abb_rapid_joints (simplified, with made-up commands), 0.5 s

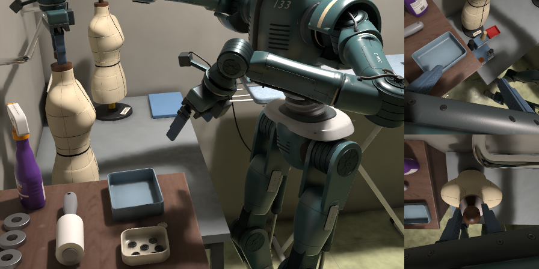R joints 103 10 -84 30 -91 106 28, 627 -178 465, -1 0 -100, -13 -99 0, 39. L joints 68 62 -58 110 -81 73 -25, 467 194 377, 20 -54 -82, -94 -35 0, 110. Torso joints 486. Base. Camera 1001 1166 872, -45 -78 -42, -86 51 -3
T_ROB_R: MoveAbsJ [103.1,9.8,-83.6,29.8,-90.6,105.7,27.9], v10, fine, tool0;
T_ROB_R: g_MoveTo 39.2;
T_ROB_L: MoveAbsJ [68.4,61.8,-58.3,109.7,-80.6,73.2,-25.3], v10, fine, tool0;
T_ROB_L: g_MoveTo 110.0;
Set_torso [486.1];
Set_base [0.0,0.0,0.0];

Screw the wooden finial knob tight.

T_ROB_R: MoveAbsJ [103.2,10.0,-83.8,30.2,-90.4,105.7,-30.7], v10, fine, tool0;
Set_base [0.0,-0.2,0.0];
